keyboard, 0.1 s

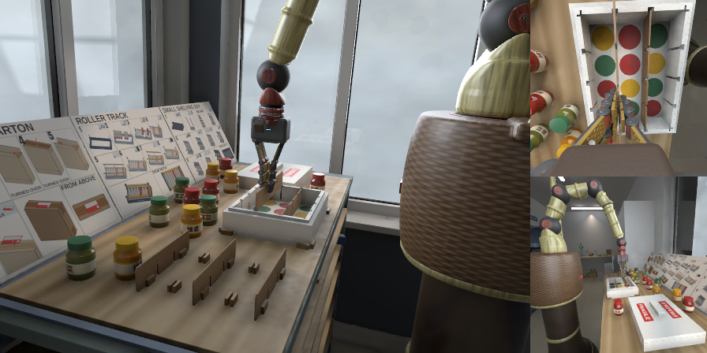R 23 278 964, 1 100 0, 96 -1 -29, 2. Base. Camera 395, 1 26 97, 100 -6 0

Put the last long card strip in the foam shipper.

> f5 x2
